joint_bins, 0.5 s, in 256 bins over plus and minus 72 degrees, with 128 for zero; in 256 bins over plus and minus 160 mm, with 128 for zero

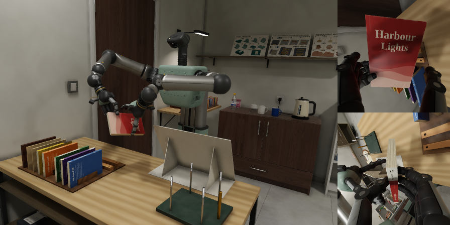R joints 119 34 -128 93 -24 46 -96, 571 -45 304, -12 67 -73, -9 -74 -66, 12, tips 0 -16 144, 23 14 146, 0 14 146, -23 14 147. L joints 94 44 -92 99 -51 32 49, 544 37 281, -9 -72 -68, 26 64 -72, 126, tips 0 81 141, 23 -79 144, 0 -79 144, -23 -79 144. Torso joints 770. Base. Camera 1349 1002 592, -74 -64 -21, -66 75 4

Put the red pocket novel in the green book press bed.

128 128 128 128 128 128 128 0 128 128 128 128 128 128 128 128 128 128 128 128 122 124 129 129 134 122 129 255 128 127 129 128 128 129 128 128 129 128 128 129 128 128 128 128
